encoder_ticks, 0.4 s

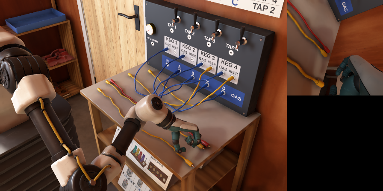R joints -11 49 120 2 -82 31, 377 -493 60, -15 -48 -86, 95 -30 1, 14, tips 17 27 106, 17 68 108, 6 43 74, -10 40 66, -21 39 60. Torso joints 296. Base. Camera -162 -850 754, 56 59 -58, 71 -70 -4
1919,2608,3418,2072,1116,2404,14,17,27,106,17,68,108,6,43,74,-10,40,66,-21,39,60,296,0,0,2048

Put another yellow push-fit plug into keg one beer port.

1896,2602,3423,2048,1140,2382,14,17,26,106,17,68,108,6,43,74,-10,40,66,-21,39,60,296,0,0,2048
